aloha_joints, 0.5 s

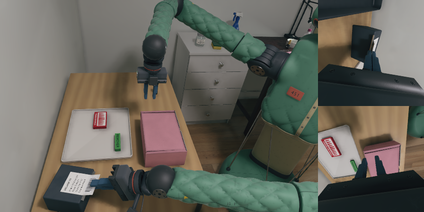R joints -34 114 40 112 107 -85 -16, 668 -472 166, 2 -2 -100, -78 62 -3, 23. L joints 86 2 -91 59 83 -17 -85, 1035 -335 86, 53 -77 -34, 20 -28 94, 0. Torso joints 457. Base. Camera 1224 34 702, -61 -50 -61, -67 73 8
[1.507, 0.040, -1.584, 1.030, 1.440, -0.296, -1.485, 0.00, -0.601, 1.983, 0.702, 1.960, 1.870, -1.485, -0.271, 0.21, 0.457, 0.000, 0.000, 0.000]

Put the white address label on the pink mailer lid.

[1.561, 0.088, -1.573, 1.122, 1.353, -0.340, -1.355, 0.00, -0.600, 1.983, 0.702, 1.961, 1.870, -1.486, -0.271, 0.21, 0.457, 0.000, 0.000, 0.000]
